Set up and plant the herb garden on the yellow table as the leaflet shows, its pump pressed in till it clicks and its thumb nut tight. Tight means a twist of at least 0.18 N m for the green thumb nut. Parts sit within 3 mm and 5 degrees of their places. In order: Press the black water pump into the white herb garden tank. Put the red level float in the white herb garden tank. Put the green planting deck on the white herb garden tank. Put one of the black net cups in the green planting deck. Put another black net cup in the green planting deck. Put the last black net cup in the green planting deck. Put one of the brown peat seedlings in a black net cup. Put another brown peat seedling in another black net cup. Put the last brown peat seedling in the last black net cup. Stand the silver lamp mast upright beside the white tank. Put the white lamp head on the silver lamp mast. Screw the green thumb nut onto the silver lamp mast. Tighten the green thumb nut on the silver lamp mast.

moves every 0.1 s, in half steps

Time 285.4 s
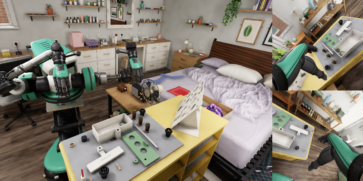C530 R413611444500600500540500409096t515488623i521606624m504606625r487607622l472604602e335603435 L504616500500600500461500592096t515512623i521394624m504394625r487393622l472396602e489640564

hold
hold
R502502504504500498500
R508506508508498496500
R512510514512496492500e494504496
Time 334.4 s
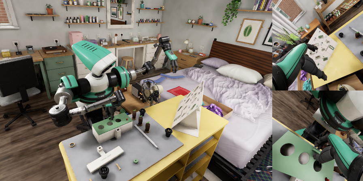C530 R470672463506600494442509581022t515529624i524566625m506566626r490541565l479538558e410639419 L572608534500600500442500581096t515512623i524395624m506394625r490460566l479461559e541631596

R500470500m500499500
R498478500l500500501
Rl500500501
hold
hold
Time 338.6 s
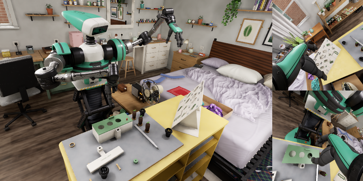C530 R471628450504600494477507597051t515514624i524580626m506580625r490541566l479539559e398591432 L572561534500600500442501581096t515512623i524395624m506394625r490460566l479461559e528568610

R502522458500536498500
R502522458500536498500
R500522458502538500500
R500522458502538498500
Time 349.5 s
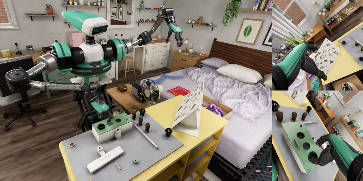C530 R464661445501600499592499461051t515514624i523580626m506580625r490540566l479539559e359599434 L571560534501600500442501581096t515512623i524395624m506394625r490460566l479461559e528568610

R576488562498492502500
R576494566498492502500
R576496566500492500500
R576498566500494498500e600512500
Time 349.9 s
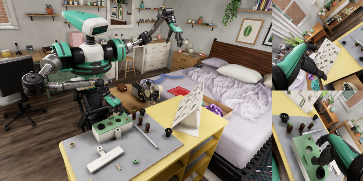C530 R481659460500600499594500466052t515513624i523580626m506580625r490540566l478539559e381602431 L572561534501600500442501581096t515512623i524395624m506394625r490460566l479461559e528568610

R576498566500494498500e600510508
R576498566500492500500e598510516
R576500566500492500500e596510524
R576502566498494498500e592510530
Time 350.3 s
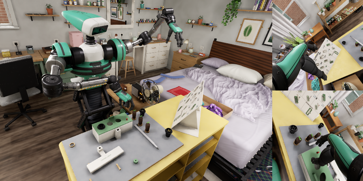C530 R498659474500600499596500472052t515513624i523580626m506580625r490540566l478539559e402604435 L572561534501600500442501581096t515512623i524395624m506394625r490460566l479461559e528568610

R576504566498494498500e588510536
R576508566500492498500e584510542
R574516564500492498500e578514548
R572524562500492498500e572516552
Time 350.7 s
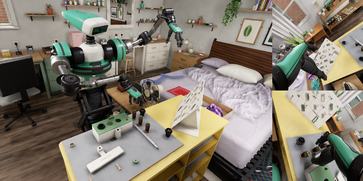C530 R514661489500600499597500477052t515513624i523580626m506580625r490540566l478539559e421606444 L572561534501600500442501581096t515512623i524395624m506394625r490460566l479461559e528568610

R566538556500492498500e564520554
R558556548500492498500e546542556
R542562536500494498500e524564552
R522556518500496498500e502564538
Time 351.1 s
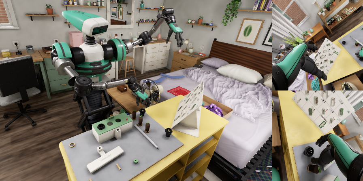C530 R527671500500600499598500482052t515513624i523580626m506580625r490540566l478539559e432614456 L572561534501600500442501581096t515512623i524395624m506394625r490460566l479461559e528568610

R506542504e492544520
R500520500500498498500e492520506
R498506500
hold
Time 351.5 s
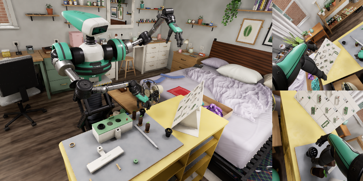C530 R528677501500600499599500483052t515513624i523580626m506580625r490540566l478539559e431620459 L572561534501600500442501581096t515512623i524395624m506394625r490460566l479461559e528568610

hold
hold
hold
R498500498
hold
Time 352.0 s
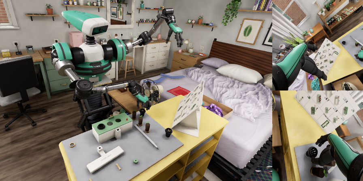C530 R527677500500600499599499483052t515513624i523580626m506580625r490540566l478539559e431620459 L572561534500600500442501581096t515512623i524395624m506394625r490460566l479461559e528568610

R500500498
hold
R500500500
R500502500
R500508500
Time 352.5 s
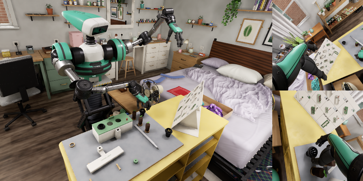C530 R527677500500600499599499483052t515513624i523580626m506580625r490540566l478539559e431620459 L572561534500600500442501581096t515512623i524395624m506394625r490460566l479461559e528568610

R500514500502500498500t500503500i500497500m500497500e492518506
R500518500t500506500i500495500m500495500e492520508
R498518500i500495500m500495500
R498512502t500505500i500494500m500495500
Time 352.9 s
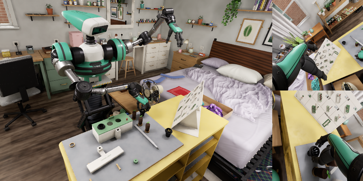C530 R527682500501600500599499483042t515518625i523576626m506576625r490540566l478539559e430623460 L572561534501600500442501581096t515512623i524395624m506394625r490460566l479461559e528568610

R500504500t500504500i500494500m500495500
Rt500504500i500494500m500495500
R500500500t500504500i500494500m500495500
R500502500t500499500i500494500m500499500
Rt500501499i500498499m500498499
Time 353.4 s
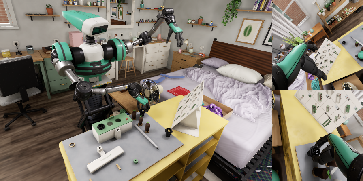C530 R528682500501600500599499483034t515521625i523569626m506571626r490540566l478539559e430624460 L572561534500600500442501581096t515512623i524395624m506394625r490460566l479461559e528568610

Rt501508499i500497499m500496499r500500499l501500499
Rt501515497i500495498m500494498r500500497l501500498
Rt501512498i500495499m500495498l501500497
Rt501512498m500494498r500500497
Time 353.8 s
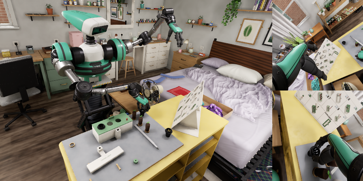C530 R528682500501600500599499483033t515522624i524568625m507571626r490540564l479539558e430624460 L572561534501600500442501581096t515512623i524395624m506394625r490460566l479461559e528568610

R500496498r500500497l501500497
R498472500500502500500
R498442500r500500497l501501498
R496414498500504500500t501511498i499494499m499493498r500500497l500500498
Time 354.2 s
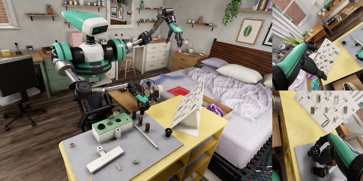C530 R527678500501600500598499482033t515522624i524569626m507572626r490540561l479539555e430622459 L572561534500600500442501581096t515512623i524395624m506394625r490460566l479461559e528568610

R490402492500506500500t501512498l500500498
R466414470500508502500m499492497r500501497l500500498e482466460
R442436448500510502500t502514497i499493498e456472444
R426458434500510500500m500491497l500501499
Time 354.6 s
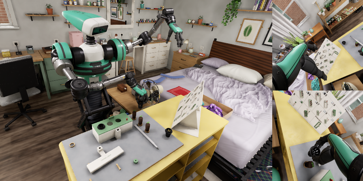C530 R520658494501600499597499476032t515522624i524568626m506571626r490541558l479539552e425616451 L572561535500600500442501581096t515512623i524395624m506394625r490460566l479461559e528568610

R418474428500510502500t502515497r500501499
R416486426502510502500l500501499
R416494428502508502500t501515497r499501499l500501499e406494454
R416500428500508502500e402490460
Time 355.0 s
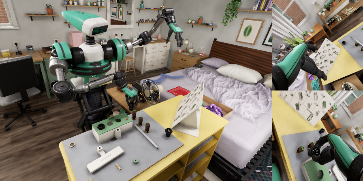C530 R505654480502600500595498470032t516522624i524568625m506571626r490541557l479540551e406615439 L572561534500600500442501581096t515512623i524395624m506394625r490460566l479461559e528568610

R418502426500508502500e400488470
R416504426500508502500r500501499l500501500e396488478
R416506426500508502500e394486486
R418510428502510502500e394486494
